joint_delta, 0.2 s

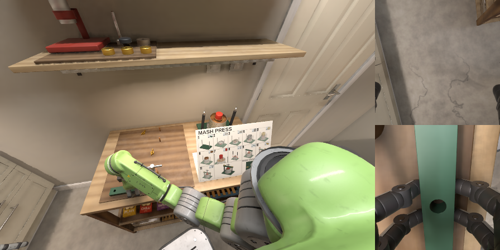R joints -37 1 48 64 120 148 -4, 439 76 877, 0 0 -100, -95 32 0, 27, tips 18 -21 146, 18 22 146, -18 22 145, -18 -21 145. L joints 50 -5 62 65 136 140 139, 422 540 956, 27 6 -96, -49 -85 -19, 126, tips 18 74 147, 18 -74 147, -18 -74 147, -18 74 147. Torso joints 710. Base. Head -28 44. Camera 107 -36 1561, 63 -34 -70, -47 -88 0

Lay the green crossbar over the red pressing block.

R501483604450430580431485t500529486i500459478m500459478r500540478 L501497501502501500499500 B500500500 E501500
